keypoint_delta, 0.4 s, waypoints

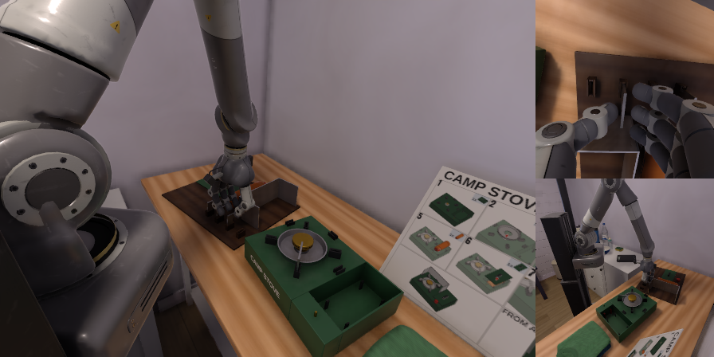R -79 432 639, -5 100 7, -77 -8 64, 16, tips 0 -21 176, 30 18 178, 0 18 178, -30 19 178. Base. Camera 508, 2 46 89, 100 -5 0

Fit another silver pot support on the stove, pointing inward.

R500514499496501504502501498t500500500i500499500m500500501r500499500 B500500500
